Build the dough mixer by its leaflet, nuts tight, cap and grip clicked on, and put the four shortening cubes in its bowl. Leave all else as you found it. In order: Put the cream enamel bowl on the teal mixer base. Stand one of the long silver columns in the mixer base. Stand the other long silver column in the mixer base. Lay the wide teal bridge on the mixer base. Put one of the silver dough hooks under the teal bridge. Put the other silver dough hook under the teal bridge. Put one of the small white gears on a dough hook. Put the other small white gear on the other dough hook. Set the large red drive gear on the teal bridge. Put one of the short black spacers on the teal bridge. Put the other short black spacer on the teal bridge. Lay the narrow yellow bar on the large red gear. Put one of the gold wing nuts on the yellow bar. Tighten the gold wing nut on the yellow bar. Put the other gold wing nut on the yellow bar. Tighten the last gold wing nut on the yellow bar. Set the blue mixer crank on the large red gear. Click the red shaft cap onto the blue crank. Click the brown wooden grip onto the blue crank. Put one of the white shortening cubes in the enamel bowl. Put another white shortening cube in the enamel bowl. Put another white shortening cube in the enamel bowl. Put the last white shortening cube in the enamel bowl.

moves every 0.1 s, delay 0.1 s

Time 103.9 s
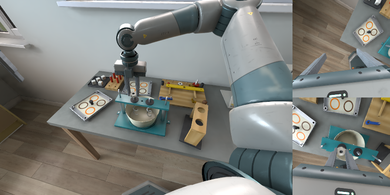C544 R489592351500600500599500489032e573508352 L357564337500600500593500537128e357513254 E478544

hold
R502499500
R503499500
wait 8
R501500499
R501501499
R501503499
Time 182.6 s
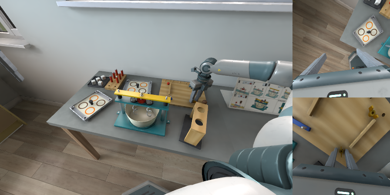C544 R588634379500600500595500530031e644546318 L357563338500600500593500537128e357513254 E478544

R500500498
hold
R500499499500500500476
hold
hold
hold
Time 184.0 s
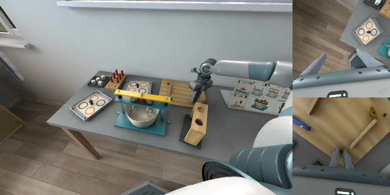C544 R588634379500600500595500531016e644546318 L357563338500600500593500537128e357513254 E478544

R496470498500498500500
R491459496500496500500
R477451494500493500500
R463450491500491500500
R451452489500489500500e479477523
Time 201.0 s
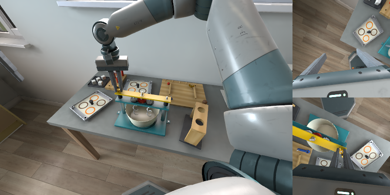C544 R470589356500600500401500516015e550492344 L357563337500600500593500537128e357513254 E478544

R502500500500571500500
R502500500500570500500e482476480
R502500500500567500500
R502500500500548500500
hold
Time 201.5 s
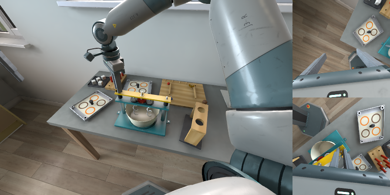C544 R470589357499600500460500592015e544483336 L357563338500600500593500537128e357513254 E478544

R502500500500510500500
hold
hold
hold
R501499499
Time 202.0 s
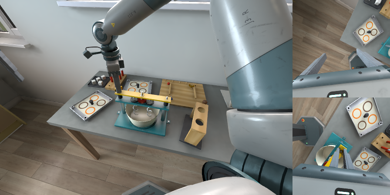C544 R470589356500600500475500597015e543482335 L357564338500600500593500537128e357513254 E478544

hold
hold
hold
R502499499500500500535
hold
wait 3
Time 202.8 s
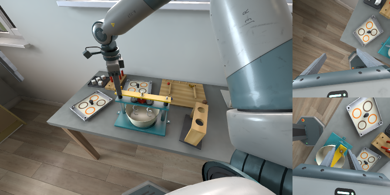C544 R470589356500600500474500597050e543482335 L357563337500600500593500537128e357513254 E478544

hold
R501500500
R501500500500496500500
R501500500500477500500
R501499499501456500500
R501499500501441500500
R501499500500434500500
R502500500500432500500
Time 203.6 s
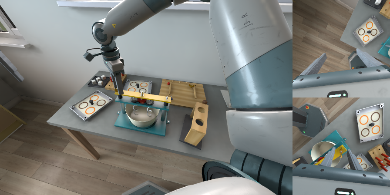C544 R470589356500600500432500573050e547488340 L357563337500600500593500537128e357513254 E478544

R502500499500432500500
R502499499500432500500
R501499499500432500500e506523515
R501499499500432500500
R501499499500432500500
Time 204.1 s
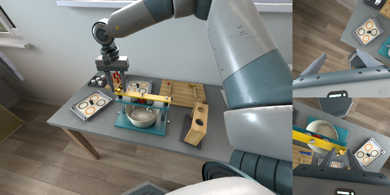C544 R470589356500600500401500484050e551497347 L357564337500600500593500537128e357513254 E478544

R501499499500431500500
R502499500500431500500e504522511
R502500500500431500500
R501500500500432500500
R501500499500432500500
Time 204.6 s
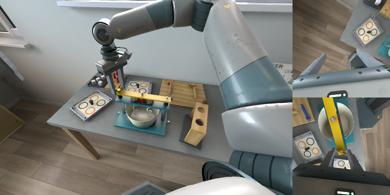C544 R470589356500600500460500409050e554506352 L357564337500600500593500537128e357513253 E478544

R501499499500432500500e501519508
R502499499500432500500
R501499499500431500500
R501499499500431500500e500516506
R501500499500431500500
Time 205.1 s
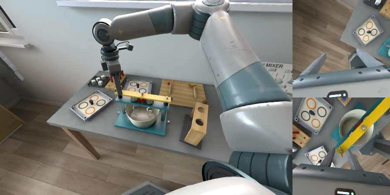C544 R470589356500600500554500416050e555513355 L357563337500600500593500537128e357513254 E478544

R502499500500432500500
R502500499500432500500
R502499500500432500500e498516505
R501500499500431499500
R501499500500431500500
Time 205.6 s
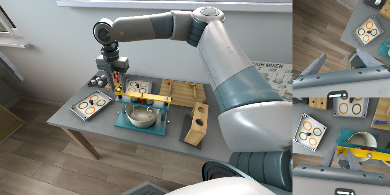C544 R470589356500600500600500499050e555519357 L357563337500600500593500537128e357513253 E478544

R501500499500431500500e497514504
R502499500500432500500
R501499499501432500500
R501499499500432500500
R501499499500435500500e497510502
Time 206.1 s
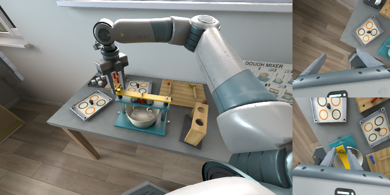C544 R470589356500600500556500583050e555525358 L357563337500600500593500537128e357513253 E478544

R502499500500453500500
R501499499
hold
hold
hold
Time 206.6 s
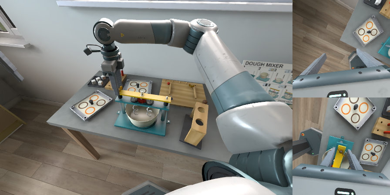C544 R470589356500600500508500600050e555526358 L357563337500600500593500537128e357513254 E478544

R501499500500500500460
R502499500500500500460
R502499499500500500472
hold
hold
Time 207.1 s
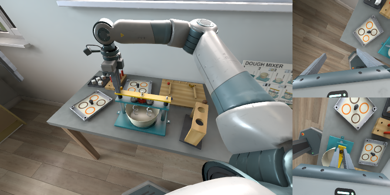C544 R470589356500600500508500600015e555526358 L357563337500600500593500537128e357513254 E478544

hold
R502499500500522500500
R502499500500544500500
R502499500500561500500
R502499500500566500500e498491498
R502499500500568500500
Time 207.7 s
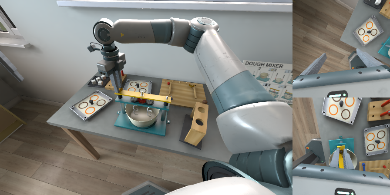C544 R470589356500600500561500579015e555524358 L357563337500600500593500537128e357513254 E478544

R501499499500569500500
R501499499500569500500e498487496
R501499499500569500500
R501499499500568500500
R501499499500568500500e498487496
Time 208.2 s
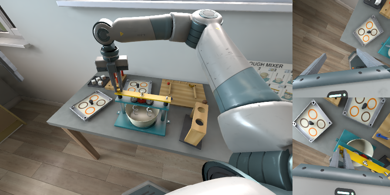C544 R469589356500600500600500492015e555519356 L357563337500600500593500537128e357513254 E478544

R501499499500568500500
R501499499500569500500
R501499499500569500500e497486495
R501499499500569500500
R501499500500568500500
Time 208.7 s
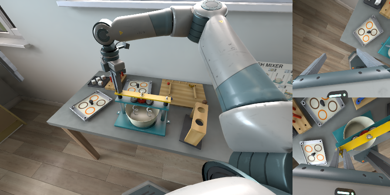C544 R470589356500600500548500412015e554512354 L357563337500600500593500537128e357513254 E478544

R501499500500568500500e496484493
R501499500500568500500
R501499500500569500500
R501499500500569500500
R501500500500569500500e494482491
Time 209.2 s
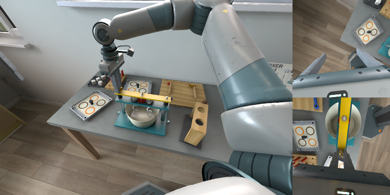C544 R470589356500600500454500411015e553505351 L357563337500600500593500537128e357513254 E478544

R501500500500569500500
R501500500500569500500
R501500500500568500500
R501500500500568500500e490480488
R501500500500568500500
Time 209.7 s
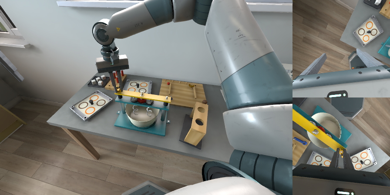C544 R469589356500600500401500490015e551497347 L357563337500600500593500537128e357513254 E478544

R501500500500569500500
R501500500500569500500
R501500500500569500500
R501500500500569500500
R501500500500565500500
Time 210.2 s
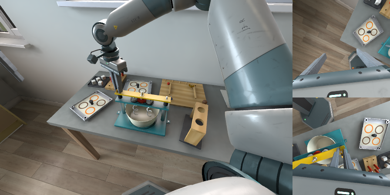C544 R469589356500600500437500578015e546487340 L357563338500600500593500537128e357513254 E478544

R501500500500546500500
R502499500500525500500
hold
hold
hold
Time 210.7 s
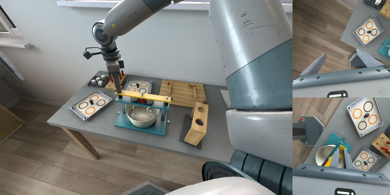C544 R470589356500600500474500596015e544483337 L357563338500600500593500537128e357513254 E478544

hold
R501499500500500500535
hold
hold
hold
hold
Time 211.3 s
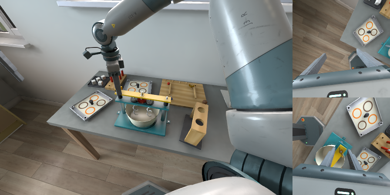C544 R470589356500600500474500596050e544483337 L357563337500600500593500537128e357513254 E478544

hold
R502499499
R502499498501496500500
R502499498501478500500
R501499499500457500500
R501499499500441500500e509522518
R502500500500434500500
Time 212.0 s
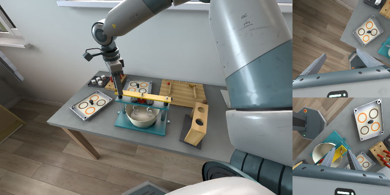C544 R470589356500600500439500579050e546487340 L357563337500600500593500537128e357513254 E478544

R502499500500432500500
R502499499500432500500
R501499499500432500500
R501500499500432500500e506524515
R501500500500432500500
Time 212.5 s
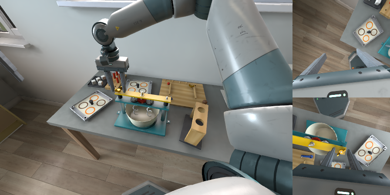C544 R470589356500600500400500494050e551497347 L357563337500600500593500537128e357513254 E478544

R501499500500432500500
R502499499500432500500
R502499500500431500500e504521511
R501499499500431500500
R501499499500431500500
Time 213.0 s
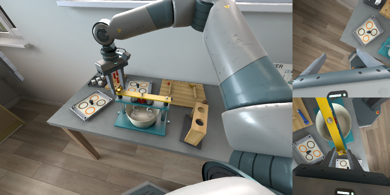C544 R470589356500600500451500413050e553505351 L357564337500600500593500537128e357513253 E478544

R501499499500432500500
R501500500500432500500e501519508
R502500500500432500500
R501499499500432500500
R501499499500431500500
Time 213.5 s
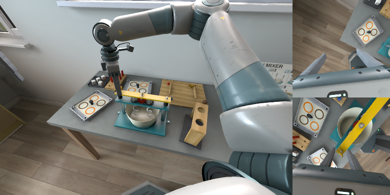C544 R470589356500600500545500411050e555513354 L357564337500600500593500537128e357513253 E478544

R501499499500431500500e499516505
R502500500500431500500
R502499499500432499500
R502499499500432500500
R501500499500432500500e498513504
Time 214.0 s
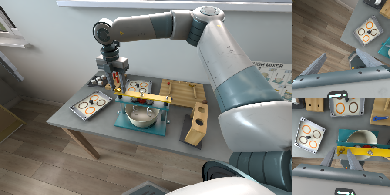C544 R470589356500600500599500489050e555519356 L357563337500600500593500537128e357513254 E478544

R501500500500432500500
R501499499500431499500
R501499499500431499500
R501499499500431500500
R502500499500432500500e499512503
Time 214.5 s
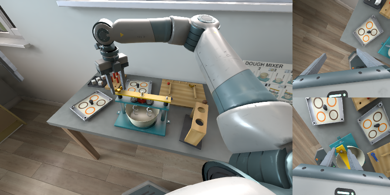C544 R470589356500600500564500577050e555524358 L357563337500600500593500537128e357513254 E478544

R502499500500435500500
R502499500500453500500
hold
R501499499
hold
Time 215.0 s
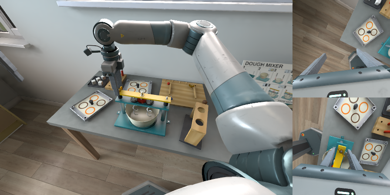C544 R470589356500600500508500600050e555527359 L357563337500600500593500537128e357513253 E478544

hold
R501499499500500500460
R501499499500500500460
R501499499500500500460
R501499499500500500487
hold
